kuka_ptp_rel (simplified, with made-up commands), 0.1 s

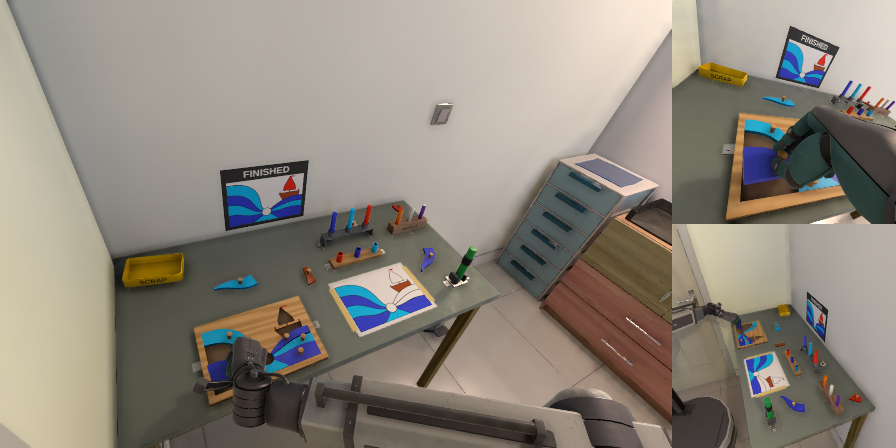R joints -67 77 52 -51 -57 108, 404 533 76, 23 32 -92, 96 -23 16, 6, tips 15 36 122, 24 57 122, 6 58 123, -8 29 69, -17 31 61. Torso joints 640. Base. Camera -16 466 851, 75 -22 -62, -18 -97 14

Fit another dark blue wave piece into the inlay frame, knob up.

PTP_REL {A1 -0.13, A2 -0.90, A3 2.7, A4 -0.51, A5 0.13, A6 1.21}
GRIP(0.0)
